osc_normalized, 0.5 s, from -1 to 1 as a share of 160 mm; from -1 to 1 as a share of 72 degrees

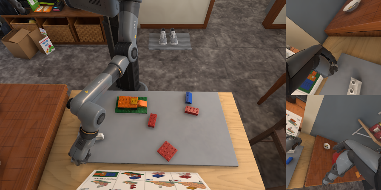R 526 43 476, 0 0 -100, 100 0 0, 96, tips 17 -13 122, 29 106 123, 6 107 125, -18 107 121. L 703 320 44, 1 1 -100, -99 11 -1, 5, tips 17 -37 122, 25 -59 124, 6 -58 124, -13 -40 61. Base. Camera 768 633 743, -51 -27 -81, -45 89 -2

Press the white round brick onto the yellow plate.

[0.000, 0.000, 0.000, 0.000, 0.000, 0.000, -1.00, 0.000, 0.000, 0.000, 0.000, 0.000, 0.000, 0.000, 0.000, 0.000, 0.000, 0.000, 0.000, 0.000, 0.001, 0.046, 0.000, 0.000, 0.000, 1.00, -0.007, 0.054, 0.032, 0.000, -0.026, 0.014, 0.000, -0.018, 0.016, 0.000, -0.006, -0.017, 0.000, 0.000, 0.000]
